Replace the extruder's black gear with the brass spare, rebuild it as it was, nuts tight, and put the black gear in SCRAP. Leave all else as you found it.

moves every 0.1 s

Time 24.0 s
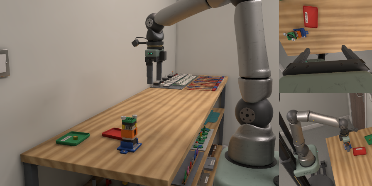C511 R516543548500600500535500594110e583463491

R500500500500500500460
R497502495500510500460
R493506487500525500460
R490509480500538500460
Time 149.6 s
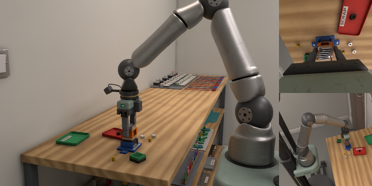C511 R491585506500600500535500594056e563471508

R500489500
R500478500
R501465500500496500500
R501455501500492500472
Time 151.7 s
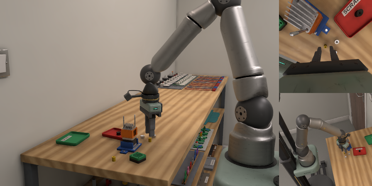C511 R510591521500600501467499594028e574469510

R500511500
R500511500
R500508500
R500504500
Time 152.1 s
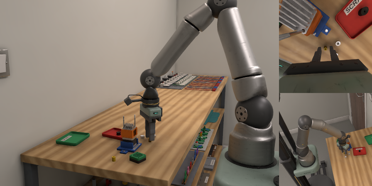C511 R510596521500600500467500594028e571470513

hold
R500500500
R500500500500500500472
hold
hold
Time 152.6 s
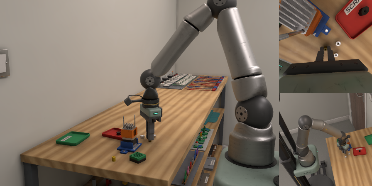C511 R510596521500600500467500594010e571470513

hold
hold
hold
R500490500
R500479500499501500500
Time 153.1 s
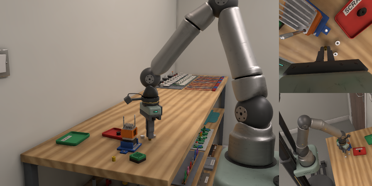C511 R510593521500600500468500595010e572470512

R500466500500506500500
R498457499500512500500
R495452494500519500500
R490454490500524500500
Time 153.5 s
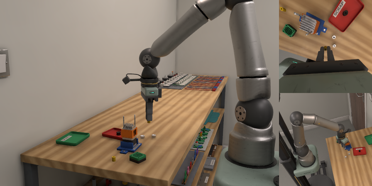C511 R509573520500600501490499599010e580465498

R483459484499526500500
R477466480499526500500
R475479479500523499500
R477493480500519500500
